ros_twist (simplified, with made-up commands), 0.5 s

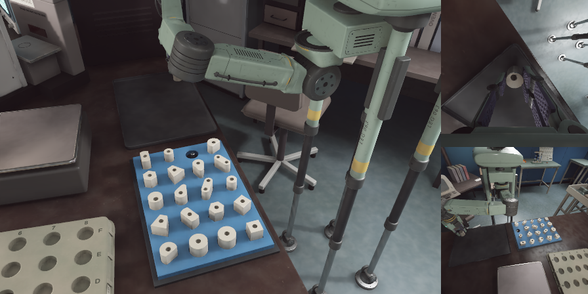R 540 -358 44, -1 -1 -100, -78 63 0, 31. Base. Camera 753 801 659, -23 -73 -64, -95 31 0

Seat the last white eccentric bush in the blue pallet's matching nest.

twist: {linear: {x: 0.003, y: 0.020, z: 0.094}, angular: {x: 0.00, y: 0.00, z: 0.00}}
gripper: {position: 0.023}
cmd_vel: {linear: {x: 0.000, y: 0.000}, angular: {z: 0.000}}
